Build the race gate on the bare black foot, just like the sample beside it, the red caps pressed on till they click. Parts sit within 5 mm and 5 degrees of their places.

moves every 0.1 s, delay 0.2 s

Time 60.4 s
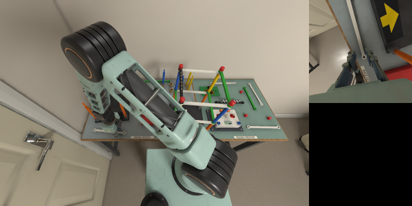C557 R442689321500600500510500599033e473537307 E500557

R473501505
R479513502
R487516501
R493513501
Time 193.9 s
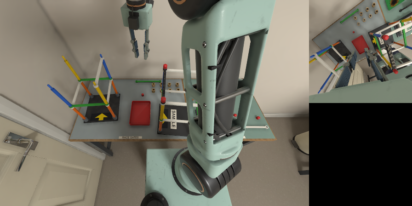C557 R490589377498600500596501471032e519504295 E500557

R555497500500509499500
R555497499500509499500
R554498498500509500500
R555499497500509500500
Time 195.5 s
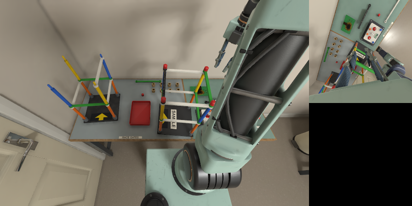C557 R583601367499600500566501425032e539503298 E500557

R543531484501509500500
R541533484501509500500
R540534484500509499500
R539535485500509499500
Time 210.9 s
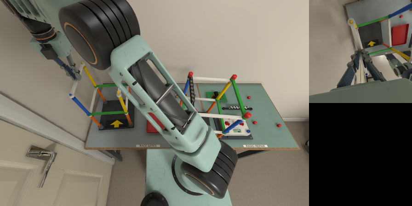C557 R409605356499600499600501508011e480528304 E500557

R500506500
R500506500
R500504500
hold
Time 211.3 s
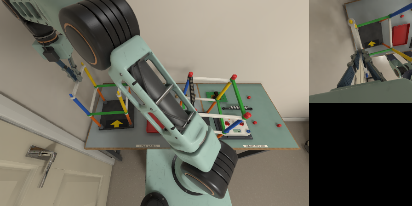C557 R409607356499600499600501508011e480528305 E500557

hold
R500502500500500499521
hold
R500502500500500500500
hold
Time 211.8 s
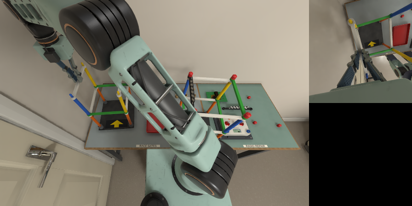C557 R409608356500600499600500508016e479528305 E500557

hold
hold
R500494501500499500500
R500484501500498500500
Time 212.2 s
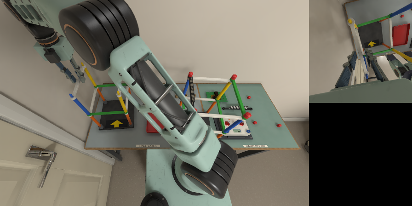C557 R409608356500600499600500508032e479528305 E500557

R504475504500496500500
R511468511500492499500
R519473519500489499500
R525487526500489499500
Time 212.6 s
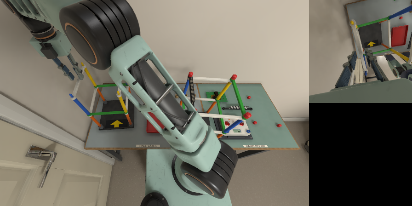C557 R410600357500600499599500513032e481527306 E500557

R528502529500490498500
R529511530500489498500
R528517529501489499500
R529520528501489499500
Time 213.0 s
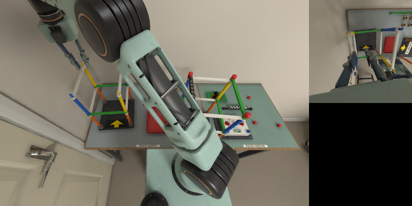C557 R421596368502600499596498529032e486527311 E500557

R529522527501489499500
R528525528501488499500
R529526528501488499500
R529527527501488498500e507506512
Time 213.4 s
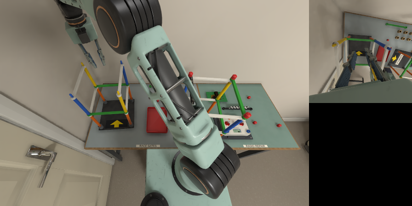C557 R433605381503600501589497545032e491528316 E500557

R529528526501488498500e507507512
R529529526501488499500e509507513
R532530525501488499500
R532529524501488499500
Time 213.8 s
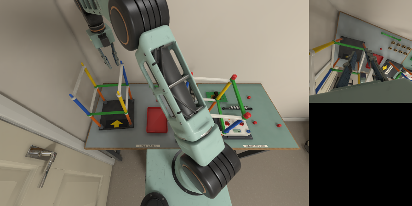C557 R446617393505600503579495561032e495531322 E500557

R533530522501488499500
R535530520502488499500
R538530516502487499500
R541529512502487499500
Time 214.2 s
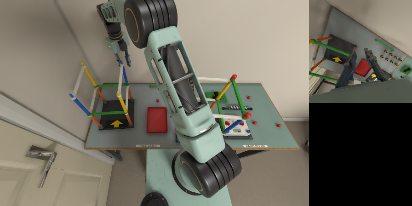C557 R461631403505600505567493574032e501534328 E500557

R543529509501487499500
R543529508501487500500
R542529509502488500500
R541528511502488499500
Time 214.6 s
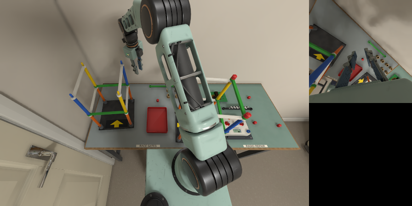C557 R478644408505600508551491586032e510534332 E500557

R539529512501487499500
R537531513501487499500
R537533514501488499500
R535535514502488500500
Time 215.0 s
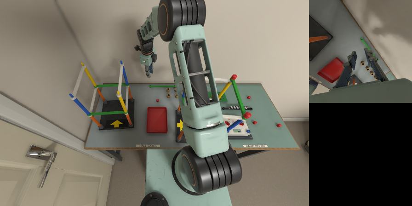C557 R496656413504599511533489594032e519539338 E500557

R532539514502487500500
R529543513502487500500
R522542510502488500500
R515538507502489500500
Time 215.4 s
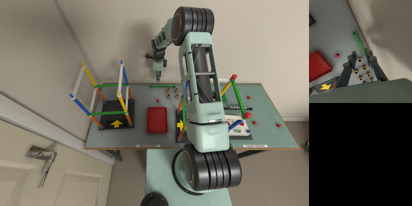C557 R511673419502599513515486598032e529550345 E500557

R508531504501492499500
R503522502501496500500
R500513500501498500500
R500506500
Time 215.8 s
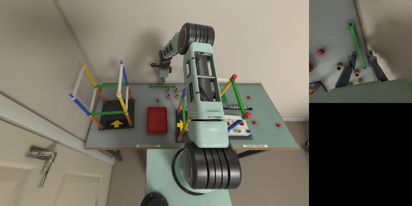C557 R517688422500599515501485599032e533560349 E500557

R500503500
R500501500
hold
hold
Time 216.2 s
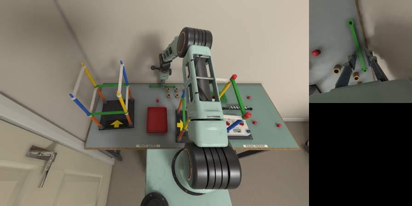C557 R517691422500599516500484599032e533561350 E500557

hold
R500500500500500500492
R499502499
R499504498
R499506498
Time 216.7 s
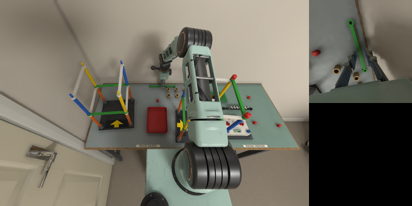C557 R516691422500599516500484599025e532561350 E500557

R499506499
R500505500
R500505500
R500505500
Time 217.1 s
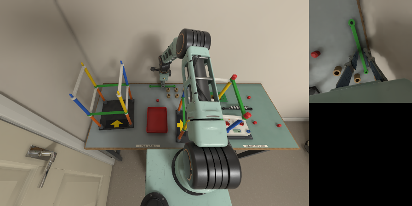C557 R516694422500599516500484599024e532563350 E500557

R500505500
R500503500
hold
R500500500
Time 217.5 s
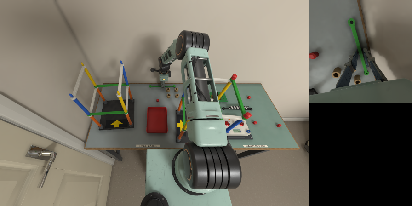C557 R516696422500599516500484599024e532564351 E500557

hold
R500500500500500500476
hold
hold
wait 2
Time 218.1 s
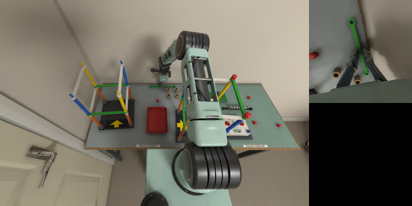C557 R516696422500599516500484599012e532564351 E500557

hold
hold
hold
R500490499
R498477499
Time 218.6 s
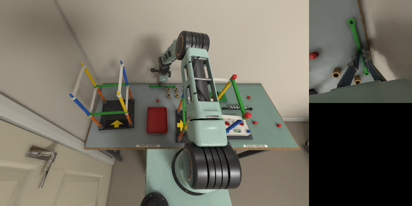C557 R516696422500599516500484599011e532564351 E500557

R492464498
R485456496
R478451495
R474452493
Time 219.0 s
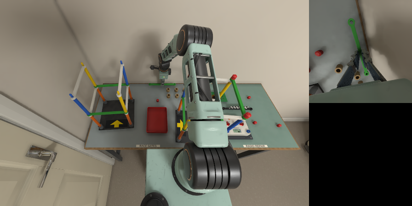C557 R514684421500599516500484599011e531553347 E500557

R472453491
R471454490
R470454490
R470455490
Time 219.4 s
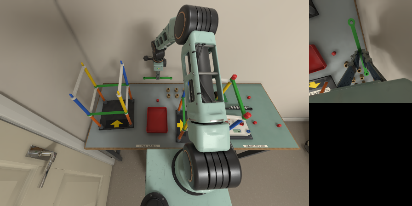C557 R503663417500599516500484599011e526539339 E500557

R469456489
R469456487
R469456487
R468457487499499500500
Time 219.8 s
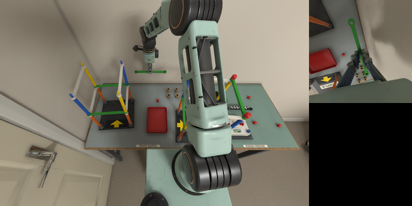C557 R489643412500599516500484599011e521529331 E500557

R468458487
R467458486500499500500
R467459484500498500500
R466459484
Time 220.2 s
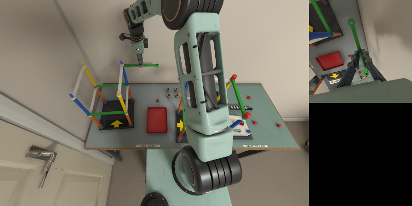C557 R475624406500599516498484599011e516522324 E500557

R465461484499499500500
R464463483499499500500
R462465481500498500500
R461468479
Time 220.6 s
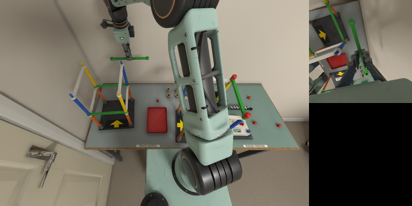C557 R460607399499599515496485599011e511519319 E500557

R459473477500498500500
R459481476
R464494477
R471505480500499501500
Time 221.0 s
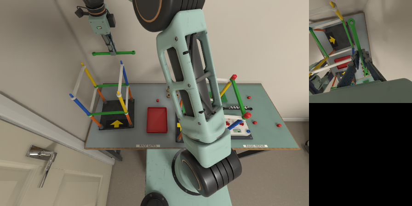C557 R443594389499599515493485599011e503520315 E500557

R482510488
R492511494
R498510498
R500506500
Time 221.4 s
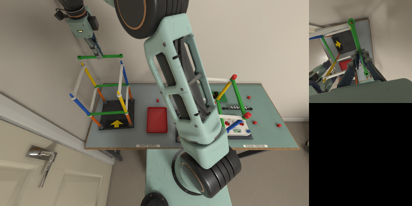C557 R432595382499599515493485599011e499520313 E500557

R501503501
hold
hold
hold
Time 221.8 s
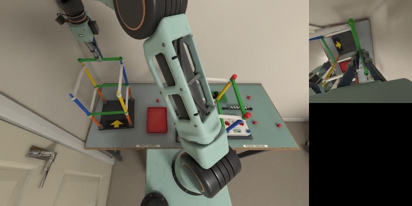C557 R432598382498599515493485599011e499521314 E500557

hold
R499500500
R499502500
R499504500
R500505500500499500500
R500505500
